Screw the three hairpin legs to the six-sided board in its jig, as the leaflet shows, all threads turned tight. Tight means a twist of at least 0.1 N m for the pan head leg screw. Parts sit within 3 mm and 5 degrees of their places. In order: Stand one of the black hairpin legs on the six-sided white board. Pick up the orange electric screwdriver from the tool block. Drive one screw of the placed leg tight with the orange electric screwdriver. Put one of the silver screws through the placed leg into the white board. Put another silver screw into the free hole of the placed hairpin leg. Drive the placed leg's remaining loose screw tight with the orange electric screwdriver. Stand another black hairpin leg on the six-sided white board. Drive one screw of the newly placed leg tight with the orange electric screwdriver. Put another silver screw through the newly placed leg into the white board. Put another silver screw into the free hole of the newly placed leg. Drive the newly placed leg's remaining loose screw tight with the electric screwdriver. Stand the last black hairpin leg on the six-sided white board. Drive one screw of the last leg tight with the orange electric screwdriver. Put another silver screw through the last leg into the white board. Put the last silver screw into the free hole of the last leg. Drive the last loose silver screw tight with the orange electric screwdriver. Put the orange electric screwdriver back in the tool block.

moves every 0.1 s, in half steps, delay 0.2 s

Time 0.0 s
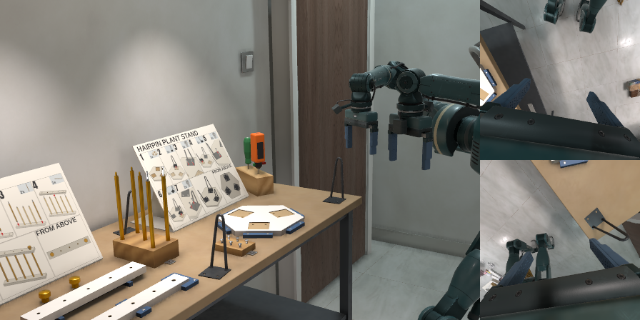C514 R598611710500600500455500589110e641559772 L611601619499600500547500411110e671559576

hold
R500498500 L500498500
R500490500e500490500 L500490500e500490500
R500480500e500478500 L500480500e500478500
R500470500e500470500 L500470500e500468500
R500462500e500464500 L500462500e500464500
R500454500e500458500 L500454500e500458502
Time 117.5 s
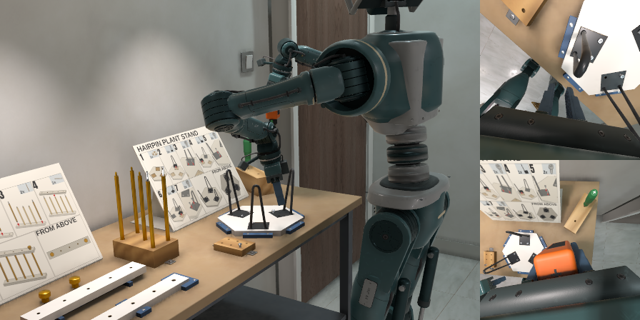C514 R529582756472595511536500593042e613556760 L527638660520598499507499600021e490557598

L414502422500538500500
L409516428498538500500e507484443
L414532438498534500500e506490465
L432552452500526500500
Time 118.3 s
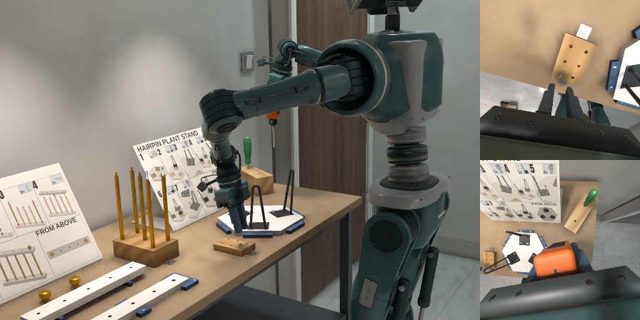C514 R529582756472595511536500593042e613556760 L498649631519598489551500586021e491554574

hold
L500500500
hold
hold
L500510500
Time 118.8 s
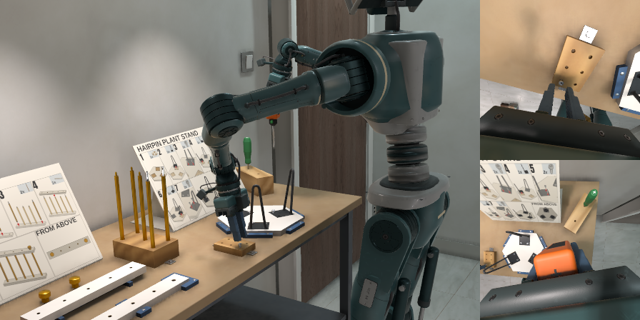C514 R529582756472595511536500593042e613556760 L497653631518598489551500586021e491556576

L502520502502500502500
L502522502
L500518500
L500512500
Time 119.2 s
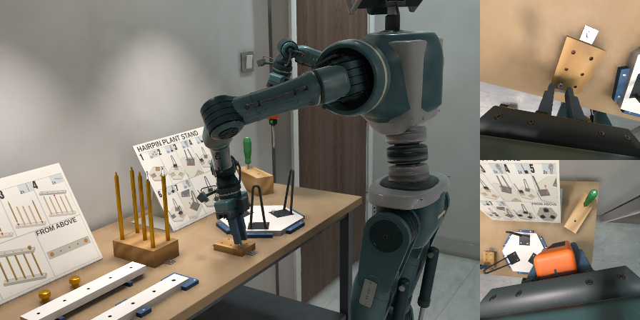C514 R529582756472595511536500593042e613556760 L498656631518598490551500586021e491557576

L500508500
hold
hold
L500500500500500500479
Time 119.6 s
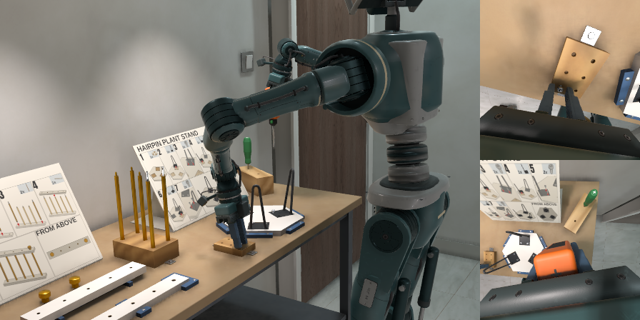C514 R529582756472595511536500593042e613556760 L498659631517598490551500586021e491559577

hold
hold
hold
hold
hold
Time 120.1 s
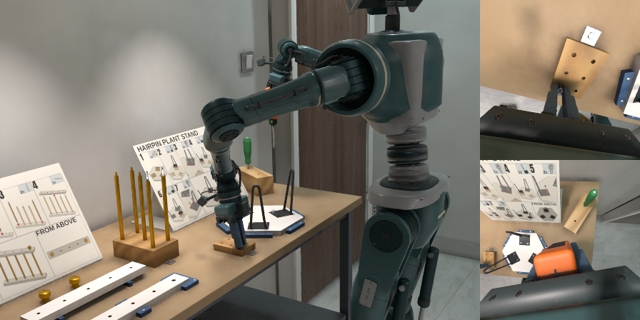C514 R529582756472595511536500593042e613556760 L497659631517598490551500586010e492559577

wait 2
L502478500
L510454499
L540444501500492500500
L575448507500482500500
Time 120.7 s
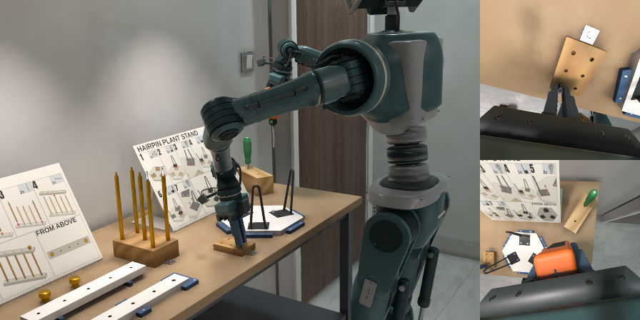C514 R529582756472595511536500593042e613556760 L498656632517598490551500586009e491558577

L599462518498470500500e498494500
L607474538498462498500e493504527
L589480570500458498500e491516559
L562478599500456498500e492520584
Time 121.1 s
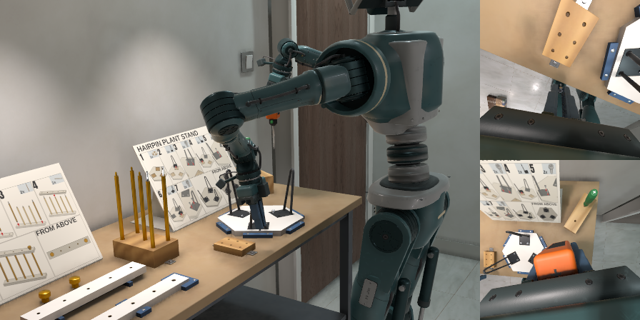C514 R529582756472595511536500593042e613556760 L515646635518598493536500593009e491555574

L538476616500456498500e495516597
L523478622500456500500
L513480627500456500500
L509486628500458500500
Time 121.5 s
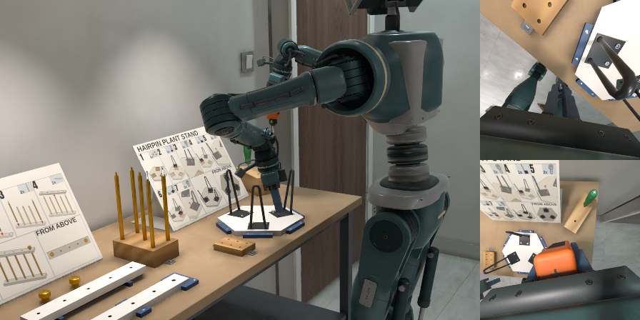C514 R529582756472595511536500593042e613556760 L527641657520598499505500600009e490558590

L505500624502458502500
L504520618502458502500
L503550594502466500500
L501572562500478500500
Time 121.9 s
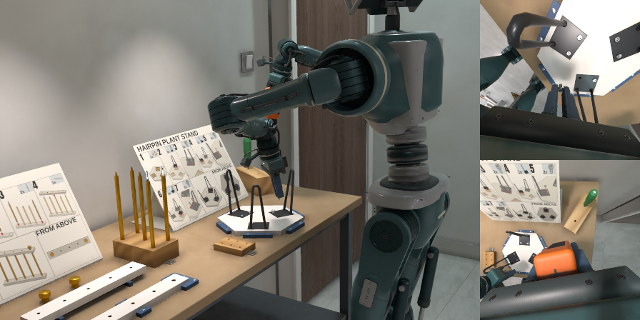C514 R529582756472595511536500593042e613556760 L529640684519598505473500596009e493562612

L500570532
L499552510502496502500
L498530498
hold
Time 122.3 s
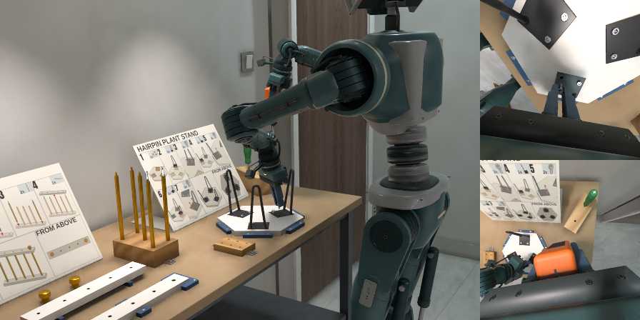C514 R529582756472595511536500593042e613556760 L530653696519598507459501591009e501570624

hold
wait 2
L498506500
L498512500
L500514500
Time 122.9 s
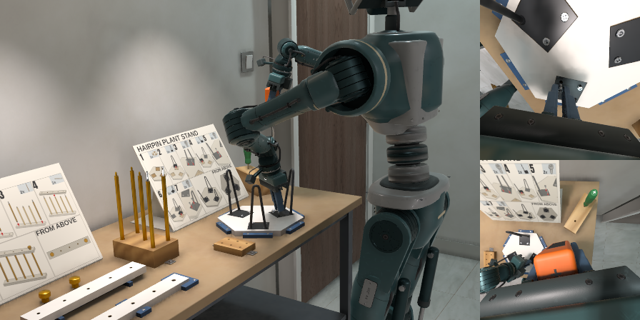C514 R529582756472595511536500593042e613556760 L529655696518598508459500591009e502572624

L500510500
L500510500
L500512500
L500510500
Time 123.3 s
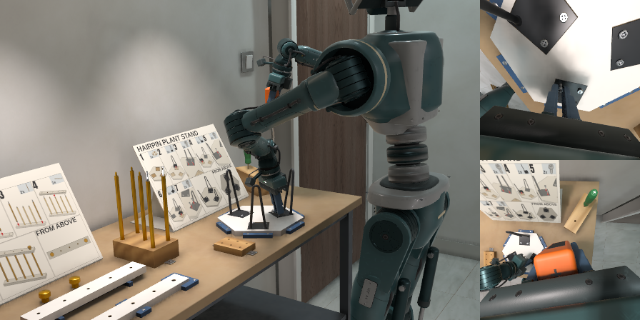C514 R529582756472595511536500593042e613556760 L529658696518598508459500591009e503574625

L500512500
L500514500
hold
hold
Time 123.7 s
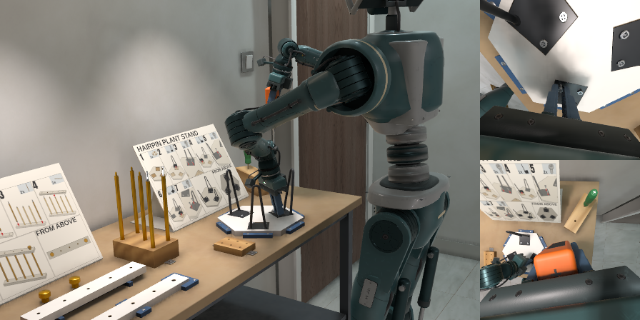C514 R529582756472595511536500593042e613556760 L529658696519598508459500591009e503574625

hold
hold
hold
L498502498500500500511
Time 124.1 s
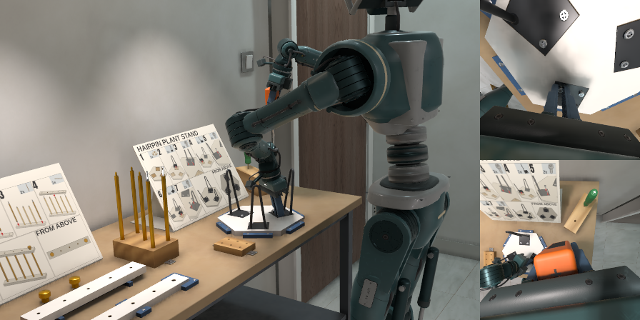C514 R529582756472595511536500593042e613556760 L529660696519598508459500591009e503575625

L498502498
hold
hold
hold
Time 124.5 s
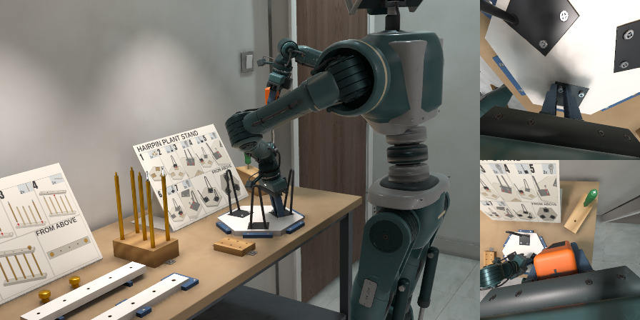C514 R529582756472595511536500593042e613556760 L529660696519598508459500591019e503575625

hold
L500480500500500502540
R500500496 L500456496500500502540e481470496
R494508481 L504428485498496502540
R485518459 L510414469498492502540
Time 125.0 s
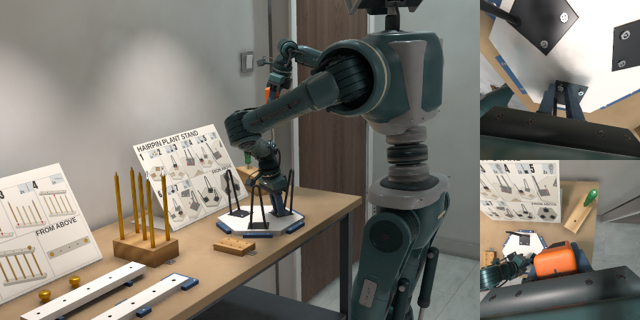C514 R529582756472595511536500593042e613556760 L529657696518598509459499591025e503574625

R476530432500502502500 L521420441497488504537
R469542411500504502500 L530438412495484507500
R472550397500504500500 L534462393495482507500
R479550392500504500500 L533482385495482507500
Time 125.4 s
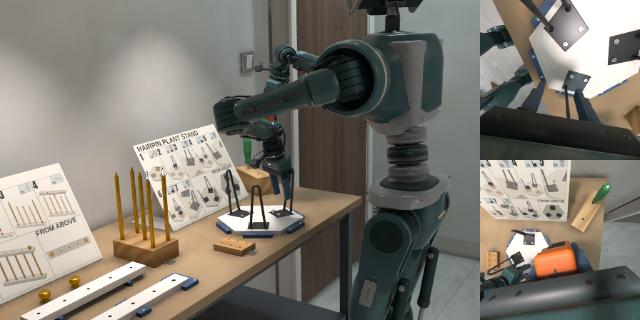C514 R525588746472595511537500593042e610558758 L532640687514599508453499588061e496564618

R491554388500506500500 L518494379493482507500
R505554391498506502500e465544464 L498498379493482507500e485488411
R521554391498504502500e476550465 L474498382493482505500e492480396
R536556395498504500500 L454498387493482505500e498474383
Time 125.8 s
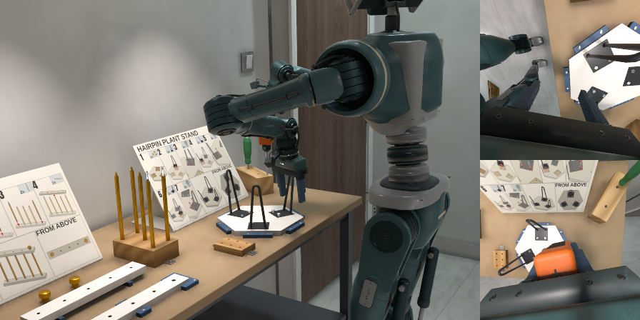C514 R521600722472595513541499591042e599565752 L537636662508599506441499581075e491561602

R536560411498504500500 L437498395493482507500e508472378
R530564430 L424498406495482507500e518466385
R519558457 L422498419495486505500
R506544485 L429498432494490503500
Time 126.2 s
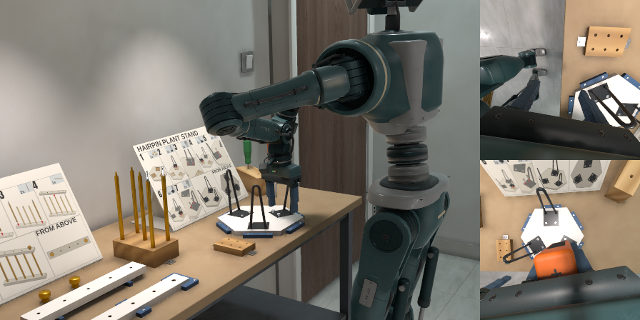C514 R528614701472595513544500590042e595576745 L526636638502600503430500572075e491556578

R502524500 L443500448496494502500
L462500466
R500498500500502500500 L482498484
hold
